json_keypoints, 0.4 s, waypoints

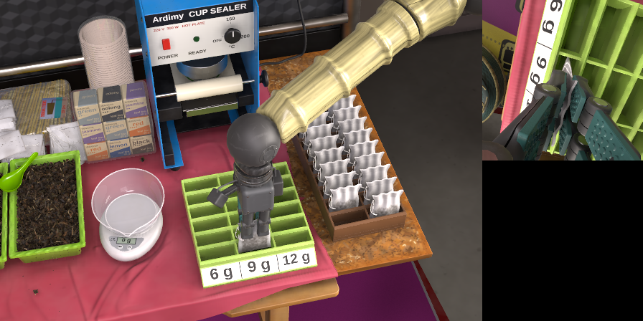R 667 -138 101, 1 0 -100, 66 -75 1, 6. Base. Camera 235 639 1274, 34 -58 -74, -87 -48 -2
{"arm": {"points": [665.9, -138.3, 220.7, 658.2, -128.5, 100.7, 675.4, -148.2, 100.8]}, "base": [0.0, 0.0, 0.000]}

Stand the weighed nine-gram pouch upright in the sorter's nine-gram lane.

{"arm": {"points": [665.6, -138.6, 197.1, 658.4, -129.2, 77.0, 674.8, -147.9, 77.2]}, "base": [0.1, 0.1, 0.000]}
